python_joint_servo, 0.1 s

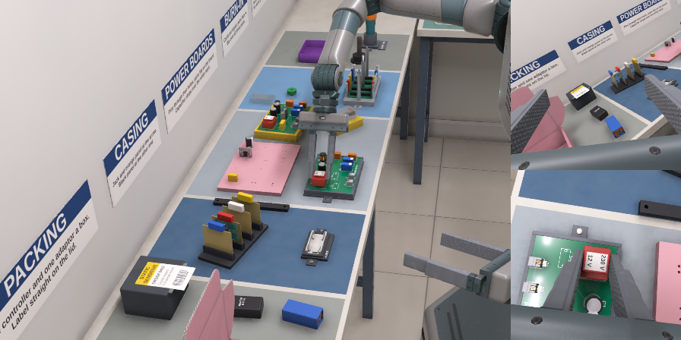R joints 94 34 -114 108 -89 37 -9, 586 -29 806, 9 51 -86, 98 -18 0, 34. L joints -10 39 72 106 116 -90 120, 381 593 1038, 82 -57 -7, -57 -77 -28, 128. Torso joints 629. Base. Camera 549 1652 1871, 11 -84 -53, -99 -8 -7
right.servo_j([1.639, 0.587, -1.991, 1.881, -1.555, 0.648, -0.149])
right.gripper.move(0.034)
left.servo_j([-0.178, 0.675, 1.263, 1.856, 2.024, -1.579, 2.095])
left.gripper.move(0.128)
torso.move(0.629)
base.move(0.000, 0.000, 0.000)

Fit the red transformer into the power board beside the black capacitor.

right.servo_j([1.632, 0.586, -1.993, 1.879, -1.564, 0.643, -0.146])
right.gripper.move(0.000)
